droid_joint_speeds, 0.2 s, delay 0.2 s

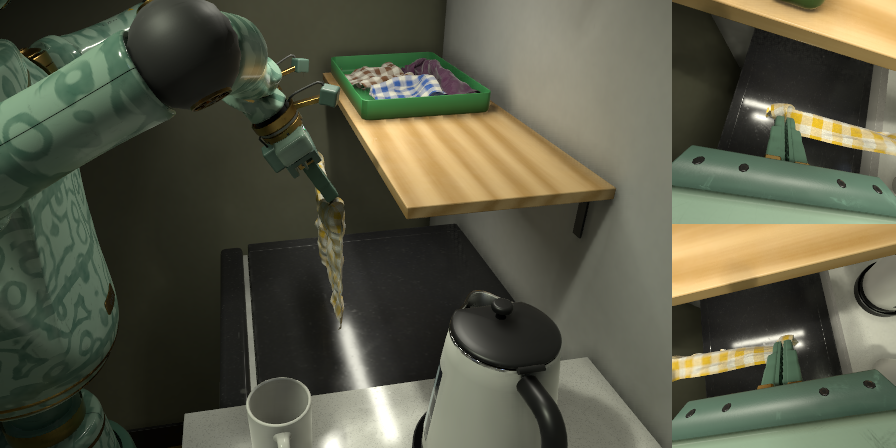R joints 123 10 -113 103 -120 80 72, 496 -2 304, 51 0 -86, -1 -100 0, 2. L joints 113 50 -106 122 95 -87 -78, 494 204 289, 52 0 -86, 0 -100 0, 2. Torso joints 405. Base. Camera 348 -768 679, 18 86 -48, 98 -21 -1

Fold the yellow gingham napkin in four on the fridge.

[-0.07, -0.05, -0.13, -0.10, -0.38, -0.11, 0.20, 1.00, -0.18, -0.06, 0.02, -0.13, -0.52, 0.17, 0.03, 0.99, 0.000, 0.000, 0.000, 0.00]
